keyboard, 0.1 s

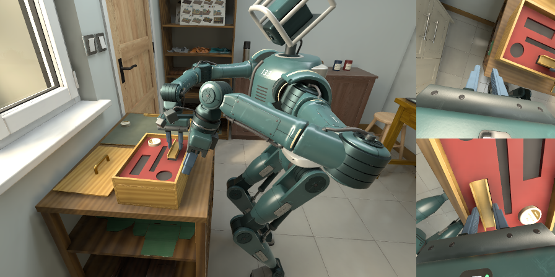R -120 452 756, 0 100 0, -99 0 12, 31. L -51 362 500, -34 94 -1, -2 1 100, 26. Base. Camera 578, 1 49 87, 100 -1 0

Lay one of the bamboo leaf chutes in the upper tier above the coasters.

R> x9
